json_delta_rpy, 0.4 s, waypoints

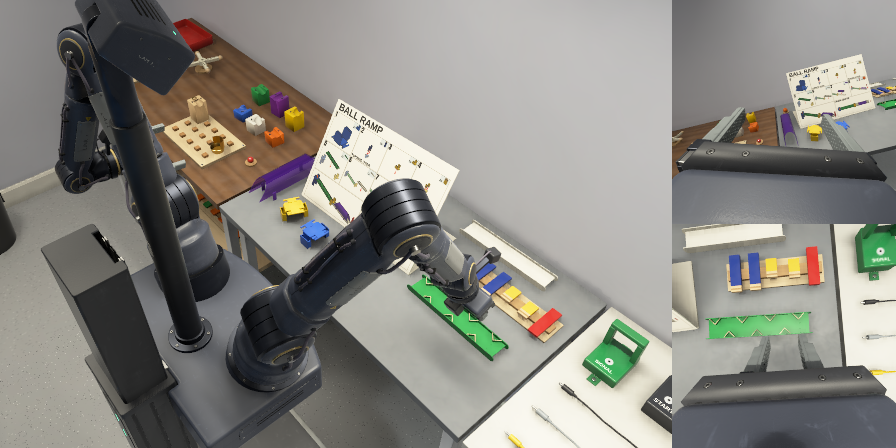R 474 -321 948, 46 0 -89, 0 -100 0, 40. L 177 400 1108, 99 -9 -9, -12 -95 -29, 110. Base. Camera -272 -768 2015, 45 55 -70, 77 -64 -1

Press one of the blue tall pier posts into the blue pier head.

{"right": {"position": {"x": 115.5, "y": 84.1, "z": -43.0}}, "left": {"position": {"x": 0.2, "y": 0.4, "z": -0.1}}, "base": {"forward": 0.2, "left": -0.2, "turn_left": 0.0}}
